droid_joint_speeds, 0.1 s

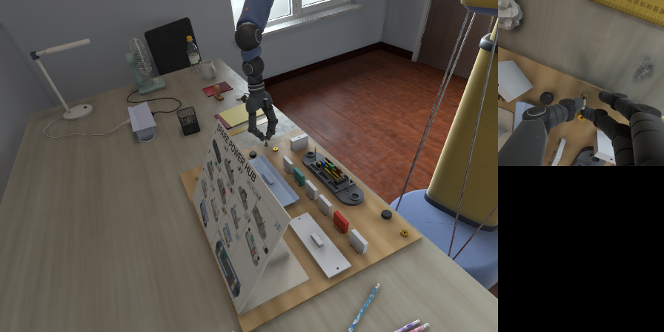R joints 74 70 -113 95 -43 -2 -72, 632 -558 54, 10 18 -98, -99 -6 -12, 9, tips 0 -7 174, 15 40 179, -15 10 175. Torso joints 903. Camera 1191 188 707, -40 -64 -65, -77 62 -13

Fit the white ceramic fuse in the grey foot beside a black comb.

[0.24, 0.29, -0.20, 0.50, -0.04, -0.17, 0.11, 1.00, 0.000, 0.000, 0.000, 0.000, 0.000, 0.000, 0.000, 0.000, 0.000, -0.007]
